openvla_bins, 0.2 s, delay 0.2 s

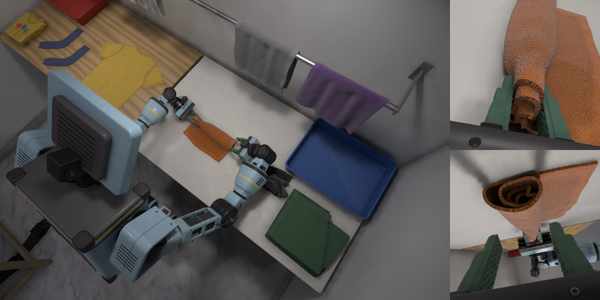R 50 -28 1269, -62 -23 75, -60 75 -26, 54. L -145 -152 1395, 73 65 21, -60 76 -25, 24. Base. Camera 1267, -5 -35 -94

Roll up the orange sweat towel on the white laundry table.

125 126 129 88 112 177 143 128 128 128 128 128 128 44 128 128 128
